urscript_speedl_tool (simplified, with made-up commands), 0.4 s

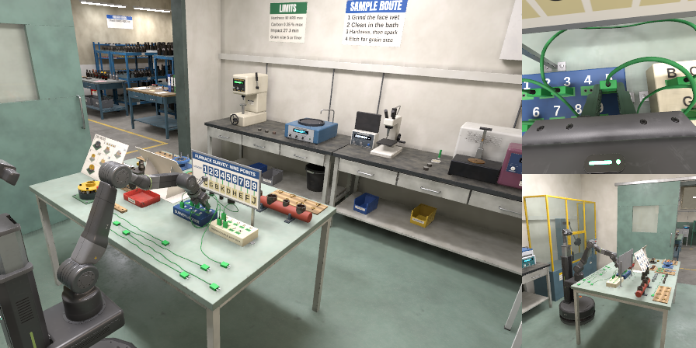R -269 853 1679, 35 82 46, 79 0 -61, 24. Base. Camera 948, 1 36 93, 100 -4 0

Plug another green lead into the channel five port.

speedl(in_tool([-0.024, 0.000, 0.032, 0.00, 0.00, 0.00]), a=5)
rq_move(255)
set_base([0.000, 0.000, 0.000])
